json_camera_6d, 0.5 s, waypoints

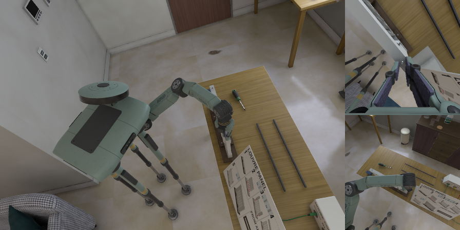R 296 111 1220, 26 56 79, 82 31 -49, 15. Base. Camera 2170, -26 -56 -79
{"arm": {"position": [0.296, 0.111, 1.220], "rotation": [0.515, -0.771, 0.375, 0.817, 0.309, -0.487], "gripper": 0.015}, "base": [0.000, 0.000, 0.000]}

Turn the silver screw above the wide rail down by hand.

{"arm": {"position": [0.302, 0.110, 1.219], "rotation": [-0.306, -0.729, 0.612, 0.916, -0.400, -0.019], "gripper": 0.015}, "base": [0.000, 0.000, 0.000]}
